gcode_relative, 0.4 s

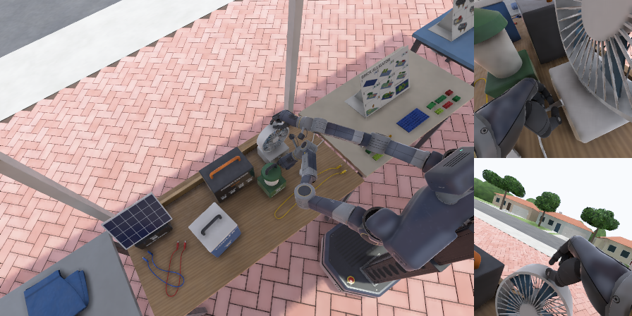R 748 203 314, 50 47 -73, 75 19 63, 1, tips 15 35 124, 16 58 125, 6 43 74, -10 40 66, -22 39 60. L 665 201 36, 42 -11 -90, -1 -99 12, 0, tips 21 -36 106, 18 -57 108, 6 -45 62, -10 -43 56, -22 -42 51. Base. Camera 92 682 1426, 47 -17 -87, -53 -84 -13

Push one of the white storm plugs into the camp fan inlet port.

T1 G91 G1 X-0.4 Y0.0 Z0.3 A0.0 B0.0 C0.0 S11.0
T1 M100 (thumb) 0.7 1.1 0.8
T2 G91 G1 X7.2 Y0.0 Z0.4
T2 M100 (thumb) -1.0 -0.3 0.5
M100 (base) -0.3 0.0 0.0
